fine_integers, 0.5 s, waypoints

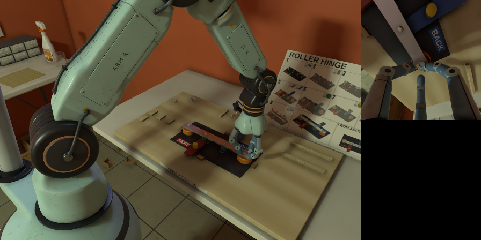R 430 -193 76, 0 0 -100, 50 -87 0, 27, tips 0 -22 147, 17 11 146, -18 11 147. Base. Camera -188 -453 650, 62 54 -57, 64 -77 -4
42967,-19309,7638,30331,8159,-75,2667,0,-2219,14689,1717,1131,14639,-1827,1086,14662,0,0,0

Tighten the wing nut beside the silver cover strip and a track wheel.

43509,-19049,9292,29812,9902,-71,2355,0,-2275,14658,737,1143,14190,-1912,1073,14661,-22,13,-1
